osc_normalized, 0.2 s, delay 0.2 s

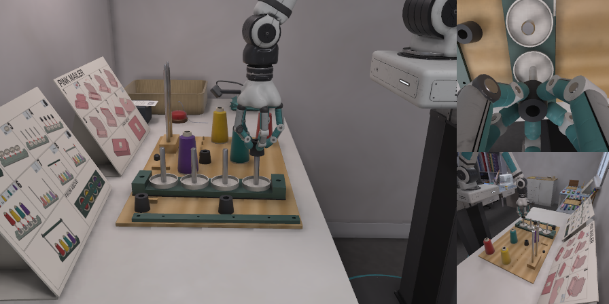R 483 106 142, 0 0 -100, -88 -48 0, 25, tips 0 -21 146, 20 -6 146, 12 16 146, -12 17 146, -20 -6 146. Base. Camera 562 1058 471, -1 -94 -35, -100 1 1

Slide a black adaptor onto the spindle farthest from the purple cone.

[-0.001, -0.002, -0.179, 0.000, 0.000, 0.000, 0.86, 0.000, 0.000, 0.000, 0.000, 0.000, 0.000, 0.000, 0.000, 0.000, 0.000, 0.000, 0.000, 0.000, 0.000, 0.000, 0.000, 0.000, 0.000]
